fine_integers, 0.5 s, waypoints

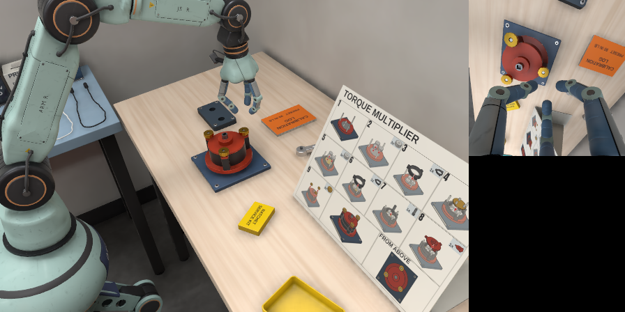R 514 0 170, 0 -1 -100, 98 -21 0, 35, tips 0 -26 146, 22 13 147, -22 13 147. Base. Camera 125 -910 791, 27 74 -62, 89 -44 -14
51428,45,16991,24349,19749,-10,3490,0,-2565,14638,2166,1290,14667,-2195,1294,14667,0,0,0

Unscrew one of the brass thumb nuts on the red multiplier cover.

50293,709,12390,24162,19956,-5,3505,0,-2505,14705,2196,1224,14709,-2223,1228,14708,1,-1,-1
